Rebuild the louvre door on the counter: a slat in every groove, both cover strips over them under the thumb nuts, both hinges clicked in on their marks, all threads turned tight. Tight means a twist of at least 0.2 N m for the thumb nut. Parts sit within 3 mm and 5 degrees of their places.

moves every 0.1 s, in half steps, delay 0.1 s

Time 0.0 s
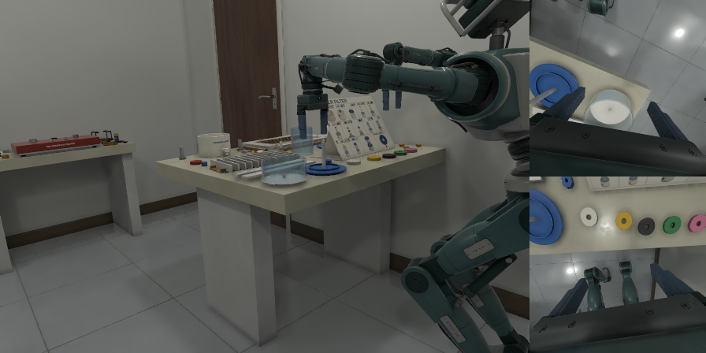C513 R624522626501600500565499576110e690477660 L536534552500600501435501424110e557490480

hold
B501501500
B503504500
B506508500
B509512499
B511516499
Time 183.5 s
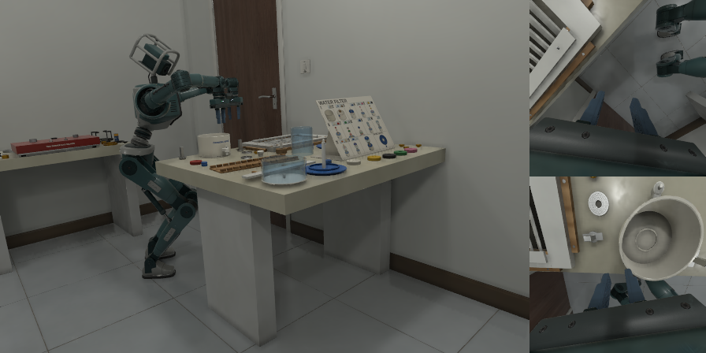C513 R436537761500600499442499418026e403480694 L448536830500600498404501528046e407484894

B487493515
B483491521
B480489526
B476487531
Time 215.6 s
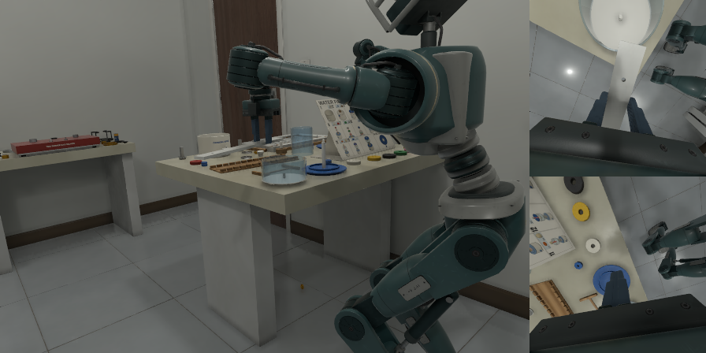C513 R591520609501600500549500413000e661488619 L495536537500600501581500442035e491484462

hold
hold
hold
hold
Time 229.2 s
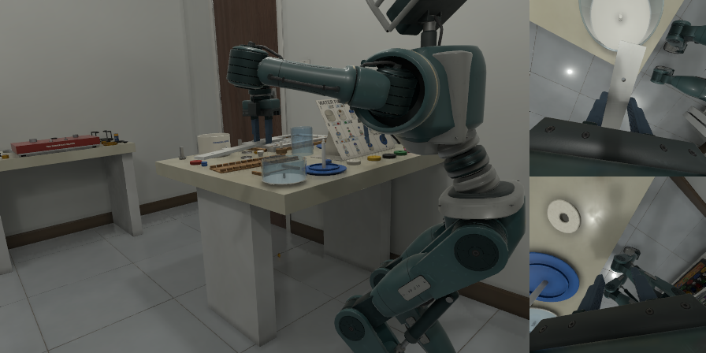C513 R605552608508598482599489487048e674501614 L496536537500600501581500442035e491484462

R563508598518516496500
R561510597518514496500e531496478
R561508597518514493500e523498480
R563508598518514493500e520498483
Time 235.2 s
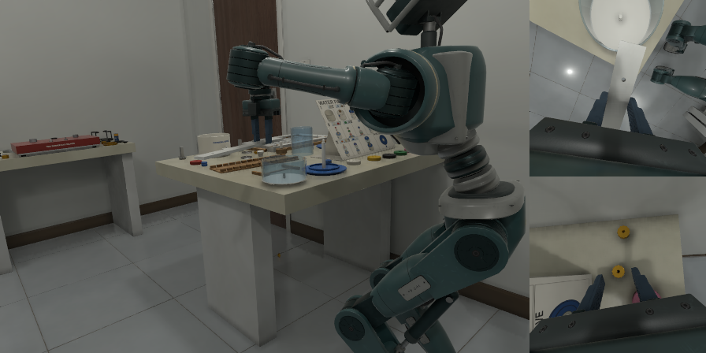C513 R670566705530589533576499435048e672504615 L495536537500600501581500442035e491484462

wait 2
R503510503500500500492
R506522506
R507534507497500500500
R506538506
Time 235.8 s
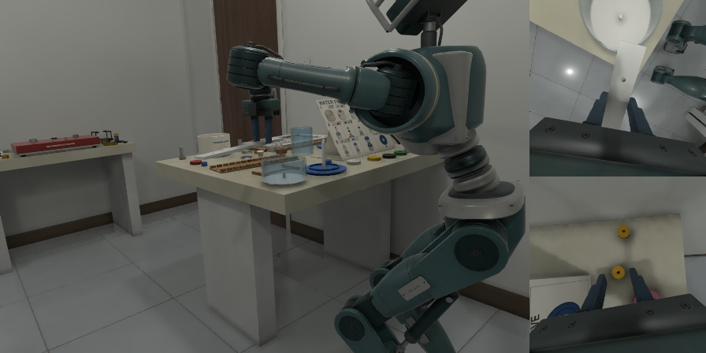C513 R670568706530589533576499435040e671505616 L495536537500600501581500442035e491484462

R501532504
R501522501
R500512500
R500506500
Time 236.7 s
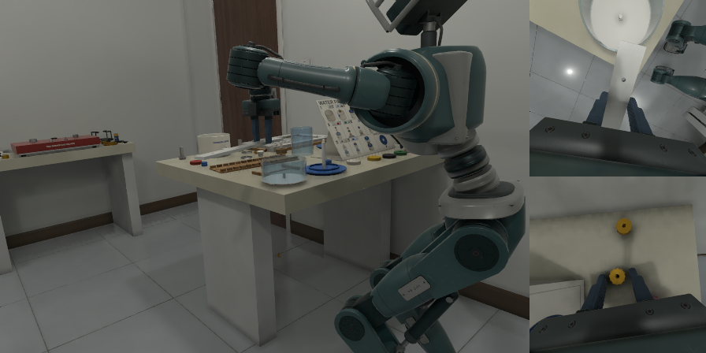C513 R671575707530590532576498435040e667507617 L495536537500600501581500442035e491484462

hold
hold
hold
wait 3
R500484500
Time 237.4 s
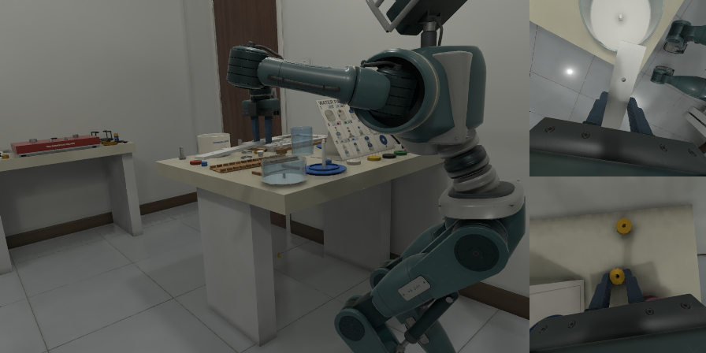C513 R671575707530590532576498435024e667507617 L495536537500600501581500442035e491484462

R500466500
R500442500
R499426496
R493416484500502503500
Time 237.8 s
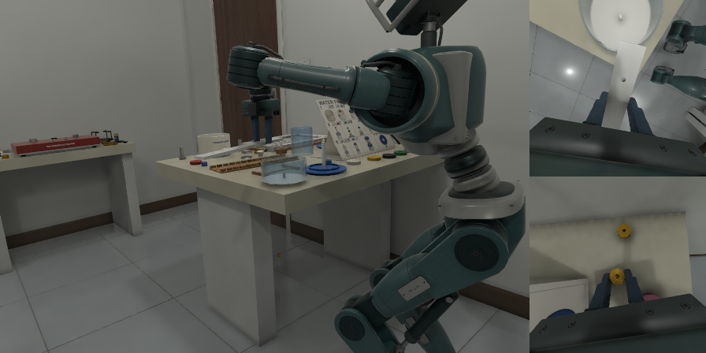C513 R671569707530590532576498435024e669506617 L495536537500600501581500442035e491484462

R489414472
R481412457499504504500
R477410447497504506500
R474410442496506507500
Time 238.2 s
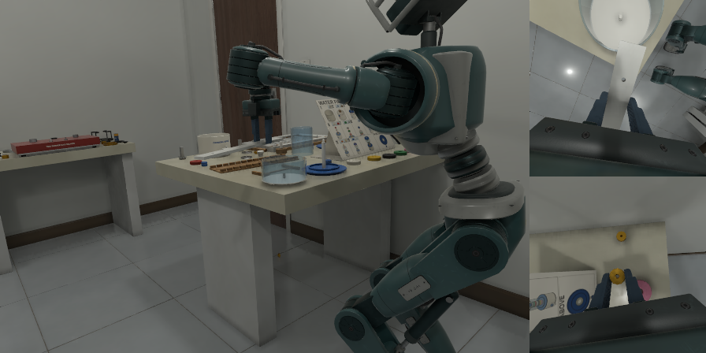C513 R669551701529590532575499434024e676501612 L495536537500600501581500442035e491484462

R474412439494506506500
R472416435494506506500
R470422429494506506500
R464432420494506508500
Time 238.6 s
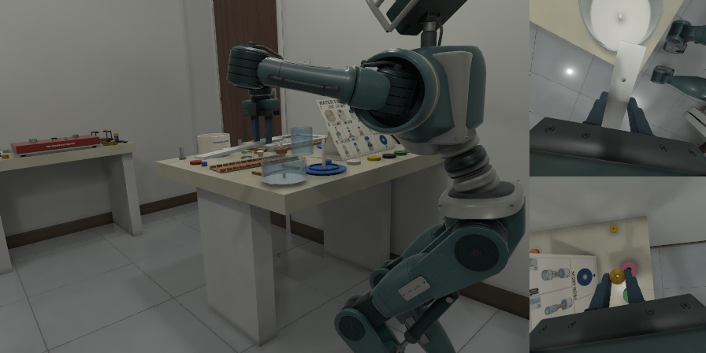C513 R663532689526592528572501431024e682498608 L495536537500600501581500442035e491484462

R460444413493506510500e519500485
R459462406493508510500e520506483
R456478400491508508500e521498479
R450490400491508508500e523484475
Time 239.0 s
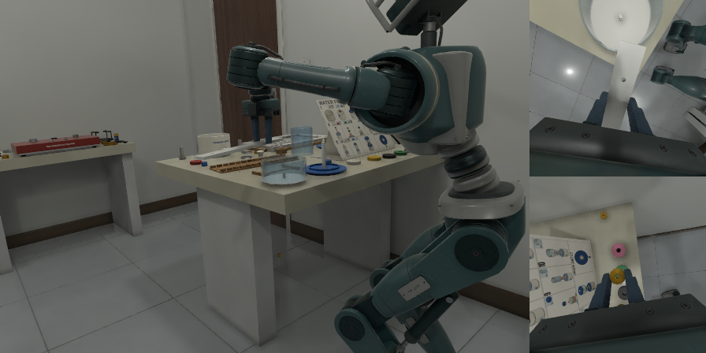C513 R655520671522595524569503428024e686498604 L495536537500600501581500442035e491484462

R445498400490508510500e522470473
R437502405490508510500e516468479
R428504409489508511500e506468489
R419504417489510511500e491468503
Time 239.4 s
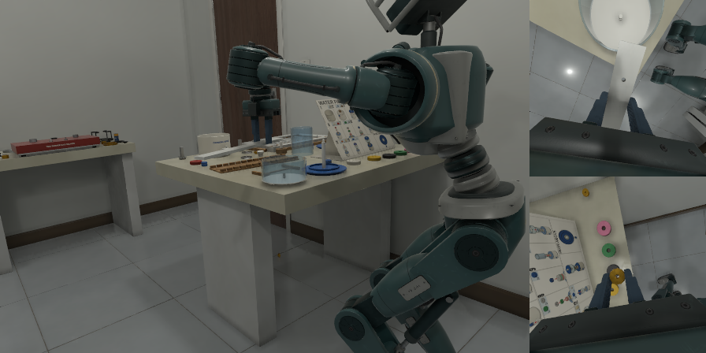C513 R645519651517597518564503424024e691493599 L495536537500600501581500442035e491484462

R413504423490510510500e481476515
R407502428490508510500e469480528
R410502434490508510500e463494536
R427504448491506508500e463506536
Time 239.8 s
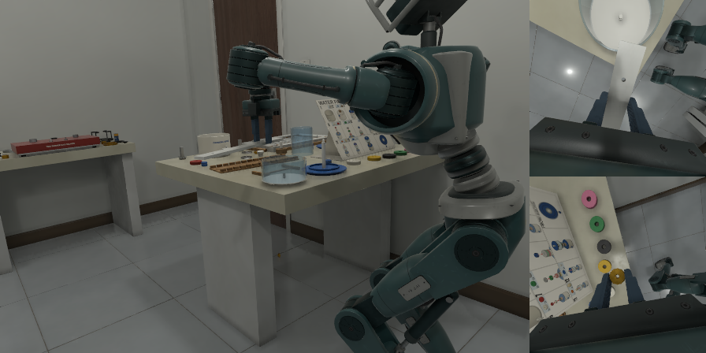C513 R628519635512599512559503419024e687487601 L495536537500600501581500442035e491484462

R448504464493504507500e470514529
R461502474494504506500e474516525
R465502476496504504500e474522525
R466502477497504503500e476510521
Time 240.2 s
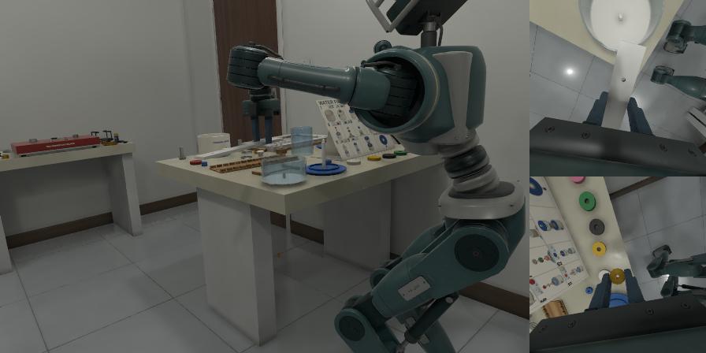C513 R616519626508599508556502417024e681489608 L496536537500600501581500442035e491484462

R458500471496504504500e484462504
R440500458494506506500
R427498448493506507500
R427498448493506507500
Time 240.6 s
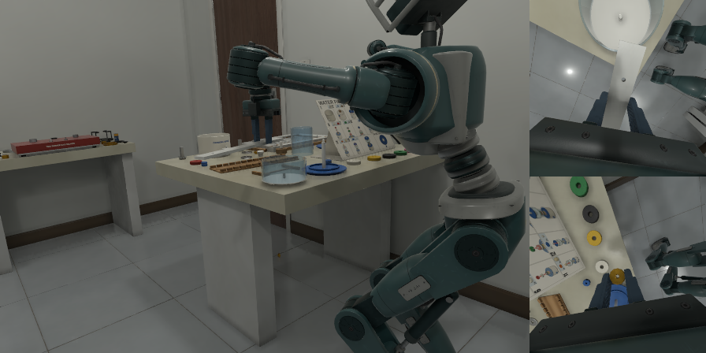C513 R607519620506600505553501415024e676482609 L496536537500600501581500442035e491484462

R434500455493506507500
R451500467496504507500
R471500478497502506500
R485498490
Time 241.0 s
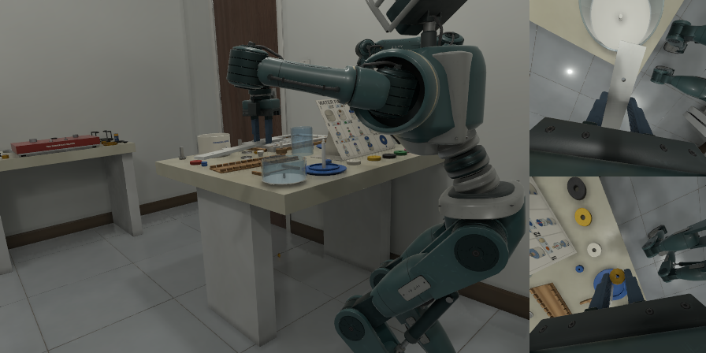C513 R593520611503600501550499413024e667466608 L495536537500600501581500442035e491484462

R493498496499502501500
hold
hold
hold
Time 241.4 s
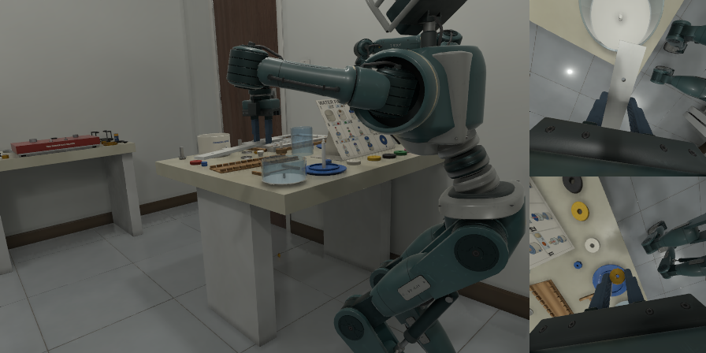C513 R591519609501600500549499413024e666465607 L495536537500600501581500442035e491484462

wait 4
B503503500
B506508500
B509513500
B512517501
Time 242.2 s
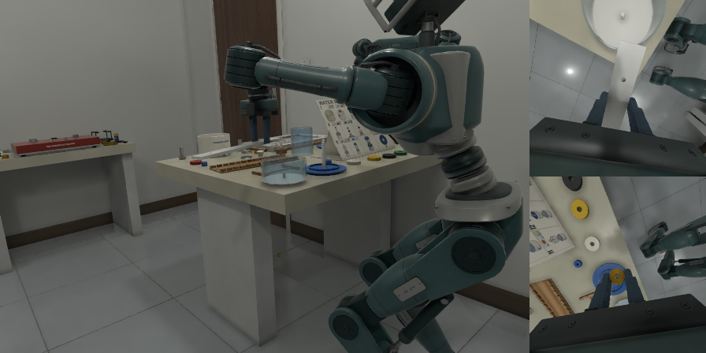C513 R588519608501600500549499413024e663465606 L492536536500600501581500442035e487484461

B515520501
B518524501
B521527500
B523530500
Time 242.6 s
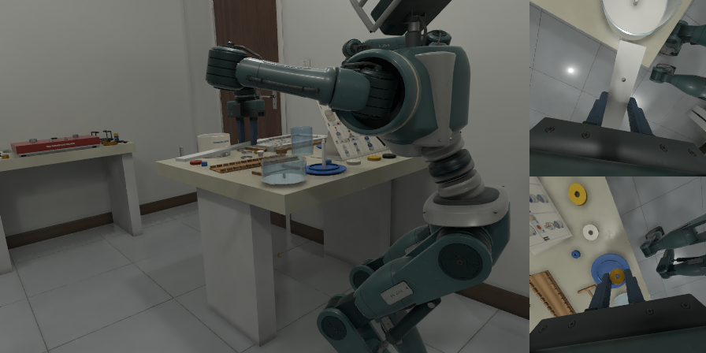C513 R578519605501600500549499413024e655465604 L482536533500600501581500442035e479484458

B525532501
B526535501
B528537501
B529538501
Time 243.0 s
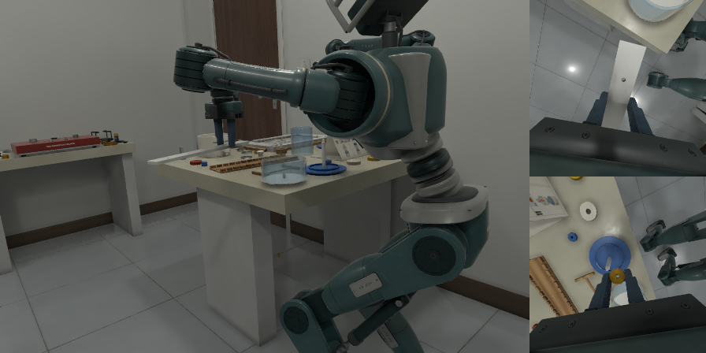C513 R561519600501600500549499413024e639465599 L466536528500600501581500442035e463484453

B530539501
B530540501
B530540501
B530539501
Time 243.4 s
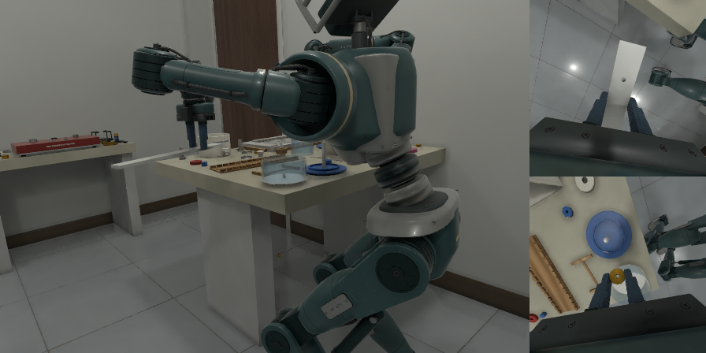C513 R541519594501600500550499413024e619465593 L446536521500600501582500442035e444484446

B529538501
B528537501
B526536501
B525533501
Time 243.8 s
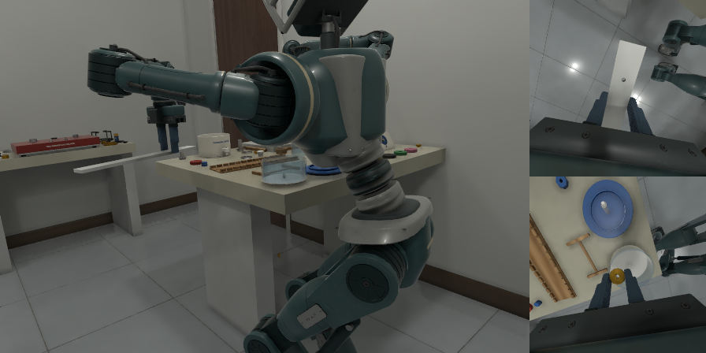C513 R522519588501600500550499413024e599465587 L426536515500600501582500442035e425484440

B523531501
B521528501
B519524501
B516520501
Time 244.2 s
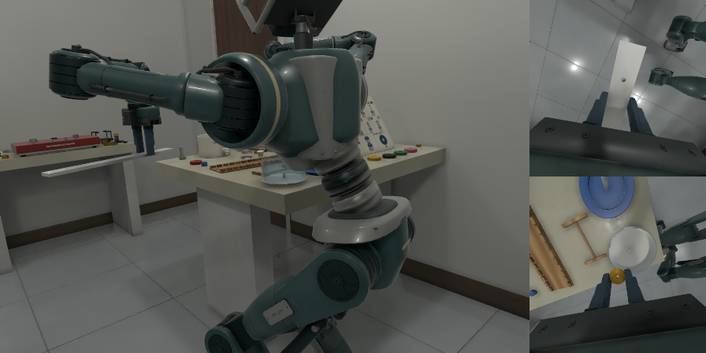C513 R506519583501600500550499413024e583465582 L411536509500600501582500443035e409484434

B513517500
B509513500
B506509500
B503504500
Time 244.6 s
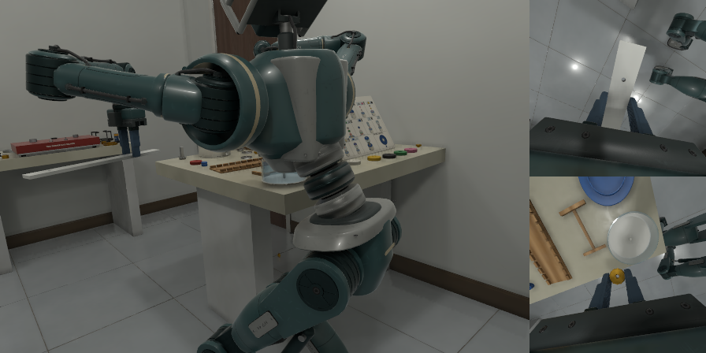C513 R498519580501600500550499414024e574465580 L403536507500600501582500443035e400484431

hold
hold
hold
hold
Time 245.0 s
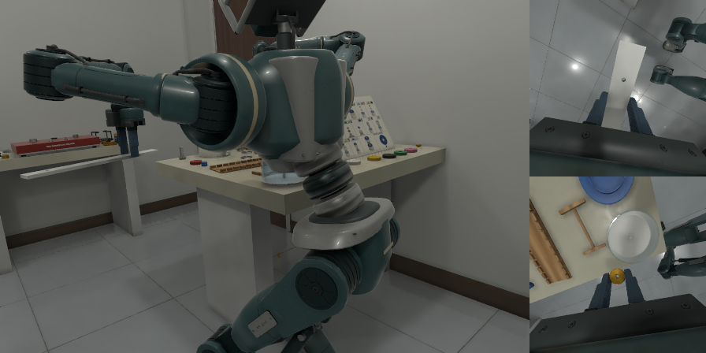C513 R498519580501600500550499414024e573465579 L403536507500600501582500443035e399484431

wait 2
B503502498
B507504496
B511505493
B513507491
B516509489
